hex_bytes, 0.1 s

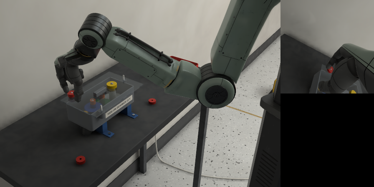R -211 560 910, -1 100 1, -66 -1 75, 27, tips 20 24 149, 20 88 150, 8 52 89, -13 49 79. Camera 1528, 0 53 85, 100 0 0

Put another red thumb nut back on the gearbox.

87F73883880B7FC720C55800800800800800800800800800800800800
